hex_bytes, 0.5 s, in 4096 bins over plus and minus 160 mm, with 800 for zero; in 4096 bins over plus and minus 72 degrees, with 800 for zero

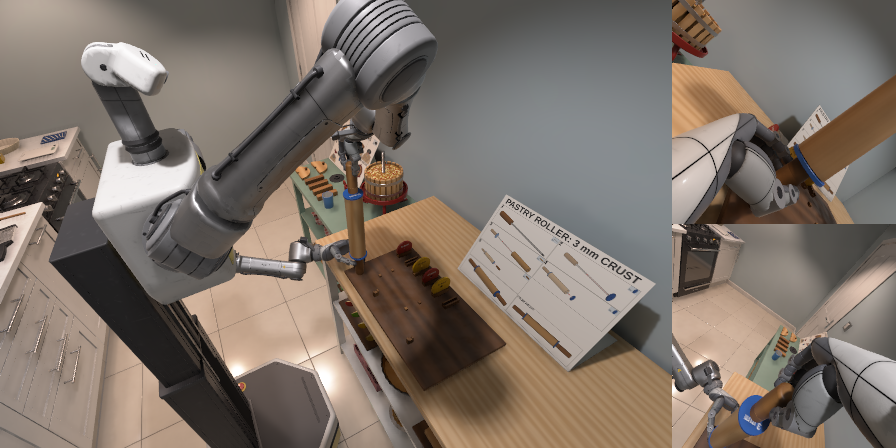R -4 461 809, 0 100 2, -34 -2 94, 23, tips 15 30 134, 26 69 135, 7 68 136, -11 46 60. L -8 826 816, 68 -1 -74, -74 2 -68, 24, tips 15 -27 134, 25 -68 135, 6 -68 135, -11 -68 131. Base. Camera 1752, -6 63 78, 99 10 0

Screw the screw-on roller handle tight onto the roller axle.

8048027FE80180380EBF382172182B80B88381D80986C81D800800800800800800800800800E76800800800800800800800800800800800800800800800
